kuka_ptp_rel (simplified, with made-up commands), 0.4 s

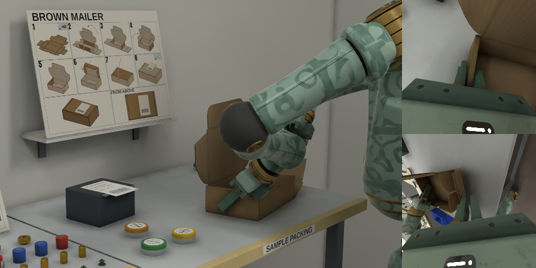R joints 49 64 -68 105 111 -58 43, 422 -227 876, 10 59 -80, 0 -80 -59, 9. L joints 62 29 -104 110 33 -93 128, 453 91 828, 69 -2 -72, -3 -100 0, 14. Torso joints 358. Base. Camera -176 1432 1280, 45 -87 -19, -89 -46 1

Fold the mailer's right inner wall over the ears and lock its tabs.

R: PTP_REL {A1 4.64, A2 -2.62, A3 -3.10, A4 11.82, A5 -22.58, A6 -2.37, A7 28.93}
R: GRIP(44.1)
